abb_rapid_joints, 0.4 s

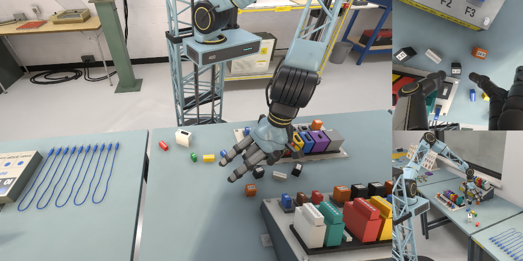R joints -24 55 -51 105 52 47 43, 695 -163 71, -1 -7 -100, -10 -99 7, 52, tips 0 -39 176, 30 125 157, 0 37 178, -30 124 157. Torso joints 517. Camera 964 -509 585, -67 30 -68, 44 90 -3
MoveAbsJ [-23.9,54.7,-51.3,104.8,52.0,47.3,43.2], vmax, fine, tool0;
g_MoveTo 52.0;
Set_thumb [0.0,-38.5,175.8];
Set_index [30.3,124.8,156.8];
Set_middle [0.0,36.8,177.8];
Set_ring [-30.3,124.4,156.7];
Set_torso [517.3];

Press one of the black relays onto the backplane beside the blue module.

MoveAbsJ [-23.7,55.0,-50.8,104.8,52.4,46.7,42.9], vmax, fine, tool0;
g_MoveTo 45.4;
Set_thumb [0.0,-34.5,175.8];
Set_index [30.3,125.0,156.5];
Set_middle [0.0,32.8,177.8];
Set_ring [-30.3,124.0,157.2];
